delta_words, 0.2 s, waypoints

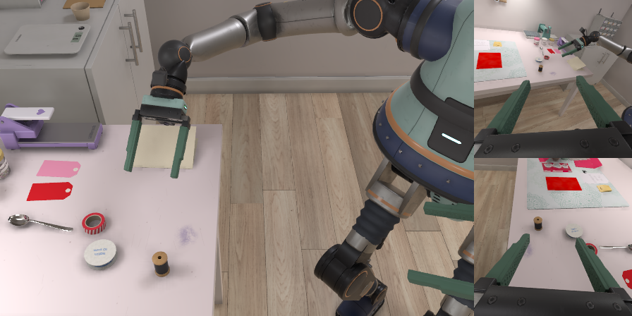R -171 626 635, -17 56 -81, -98 -1 20, 80. L 222 470 344, -83 31 47, 38 -32 87, 80. Camera 760, -1 69 73, 100 2 0

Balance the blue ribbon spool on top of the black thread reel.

R left 33 down 23 near 26 tipaway 3 cw 1 L right 0 tipaway 0
